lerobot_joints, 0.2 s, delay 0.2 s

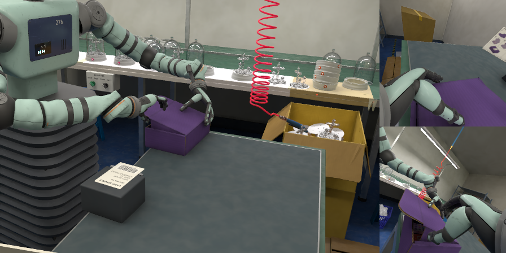R joints 54 40 -63 97 114 -20 -27, 457 56 953, -3 65 -76, 42 70 58, 54, tips 13 6 104, 17 72 105, 4 72 105. L joints 28 48 -22 91 99 -59 59, 526 205 910, -12 -83 -55, -96 -5 28, 81, tips 15 10 103, 18 -88 105, 3 -89 106. Torso joints 282. Base. Camera 1096 -949 1416, -42 82 -39, 88 47 4
{"right_j1.pos": 54.2, "right_j2.pos": 39.9, "right_j3.pos": -62.6, "right_j4.pos": 97.2, "right_j5.pos": 113.7, "right_j6.pos": -19.9, "right_j7.pos": -26.9, "right_grip.pos": 67, "right_thumb_x.pos": 12.7, "right_thumb_y.pos": 5.7, "right_thumb_z.pos": 104.4, "right_index_x.pos": 17.4, "right_index_y.pos": 72.1, "right_index_z.pos": 105.0, "right_middle_x.pos": 3.7, "right_middle_y.pos": 71.9, "right_middle_z.pos": 105.2, "left_j1.pos": 27.5, "left_j2.pos": 48.2, "left_j3.pos": -21.9, "left_j4.pos": 91.0, "left_j5.pos": 98.6, "left_j6.pos": -58.6, "left_j7.pos": 58.8, "left_grip.pos": 100, "left_thumb_x.pos": 14.7, "left_thumb_y.pos": 10.2, "left_thumb_z.pos": 103.2, "left_index_x.pos": 17.7, "left_index_y.pos": -87.9, "left_index_z.pos": 104.7, "left_middle_x.pos": 3.3, "left_middle_y.pos": -89.1, "left_middle_z.pos": 105.5, "t1.pos": 281.6, "forward.pos": 0.0, "left.pos": 0.0, "turn_left.pos": 0.0}

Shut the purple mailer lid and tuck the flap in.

{"right_j1.pos": 73.0, "right_j2.pos": 41.2, "right_j3.pos": -82.4, "right_j4.pos": 103.4, "right_j5.pos": 93.0, "right_j6.pos": -16.1, "right_j7.pos": -1.4, "right_grip.pos": 66, "right_thumb_x.pos": 12.9, "right_thumb_y.pos": 5.5, "right_thumb_z.pos": 104.4, "right_index_x.pos": 17.4, "right_index_y.pos": 72.5, "right_index_z.pos": 105.0, "right_middle_x.pos": 3.7, "right_middle_y.pos": 72.1, "right_middle_z.pos": 105.2, "left_j1.pos": 22.2, "left_j2.pos": 45.7, "left_j3.pos": -18.5, "left_j4.pos": 93.7, "left_j5.pos": 93.5, "left_j6.pos": -51.3, "left_j7.pos": 49.2, "left_grip.pos": 100, "left_thumb_x.pos": 10.5, "left_thumb_y.pos": 10.5, "left_thumb_z.pos": 102.7, "left_index_x.pos": 17.7, "left_index_y.pos": -89.6, "left_index_z.pos": 104.8, "left_middle_x.pos": 3.4, "left_middle_y.pos": -89.3, "left_middle_z.pos": 105.5, "t1.pos": 280.6, "forward.pos": 0.1, "left.pos": 0.0, "turn_left.pos": 0.0}
